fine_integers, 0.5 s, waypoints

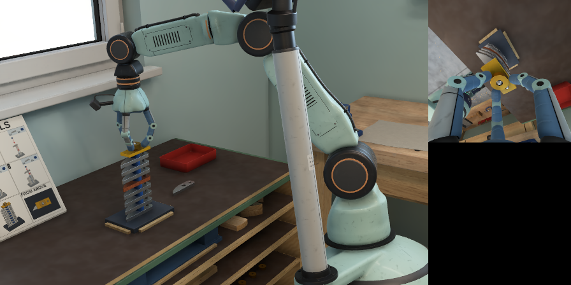R 437 294 230, -1 0 -100, 64 -77 0, 35, tips 0 -25 146, 18 18 146, -25 6 145. Base. Camera -809 1021 707, 74 -59 -32, -63 -77 -4
43746,29360,22951,-29556,-10640,95,3461,0,-2510,14627,1782,1833,14587,-2459,576,14540,0,0,0

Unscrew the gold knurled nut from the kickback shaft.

43745,29358,22843,-29564,-10622,100,3864,0,-2643,14625,2248,1468,14587,-2405,1383,14627,-19,-13,0
